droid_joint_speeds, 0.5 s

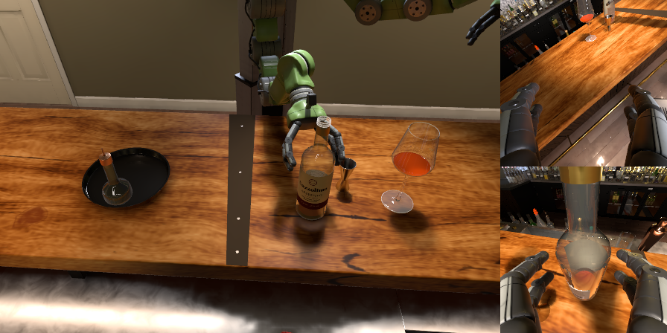R joints 32 8 46 85 29 -95 118, 615 -526 1252, 73 -45 -51, -52 -85 0, 100, tips 18 -59 147, 18 57 147, -18 57 147, -18 -57 147. L joints 23 51 41 35 120 -148 69, 673 224 1345, 27 -75 -60, -95 -12 -28, 126, tips 18 74 147, 18 -74 147, -18 -74 147, -18 74 147. Torso joints 824. Camera 1018 -1071 1851, -56 48 -68, 66 75 -1

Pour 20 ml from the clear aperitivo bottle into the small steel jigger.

[0.00, 0.11, -0.10, -0.14, -0.07, 0.17, -0.07, 0.23, 0.000, -0.002, -0.003, 0.000, 0.020, -0.003, 0.000, 0.020, -0.003, 0.000, -0.020, -0.003, 0.00, 0.00, 0.00, 0.00, 0.00, 0.00, 0.00, 0.00, 0.000, 0.000, 0.000, 0.000, 0.000, 0.000, 0.000, 0.000, 0.000, 0.000, 0.000, 0.000, 0.000]
